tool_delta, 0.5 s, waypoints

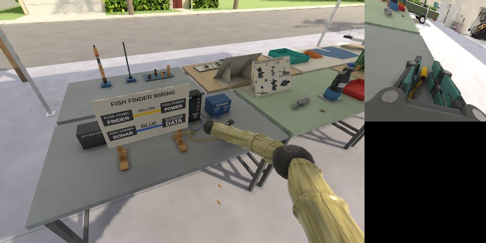R 380 721 732, 93 36 0, 0 0 -100, 27. Base. Head 21 39. Camera 753, 0 63 78, 100 0 0

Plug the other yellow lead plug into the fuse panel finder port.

R498500501500500500500 B500500500 E499500
